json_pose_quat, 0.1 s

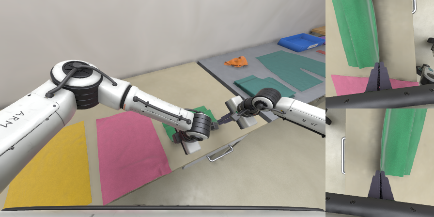R 497 -306 848, 30 12 -95, 88 36 32, 2. L 393 -65 848, 29 12 -95, -87 -37 -32, 3. Base. Head 0 50. Camera 147 0 1373, 64 0 -77, 0 -100 0
{"right": {"position": [0.497, -0.306, 0.848], "rotation": [0.092, 0.548, 0.820, 0.133], "gripper": 0.002}, "left": {"position": [0.393, -0.065, 0.848], "rotation": [0.134, -0.821, 0.547, -0.089], "gripper": 0.003}, "base": [0.000, 0.000, 0.000], "head": [0.001, 0.874]}

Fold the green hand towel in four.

{"right": {"position": [0.502, -0.304, 0.871], "rotation": [0.080, 0.550, 0.822, 0.120], "gripper": 0.001}, "left": {"position": [0.399, -0.063, 0.871], "rotation": [0.117, -0.824, 0.549, -0.079], "gripper": 0.004}}
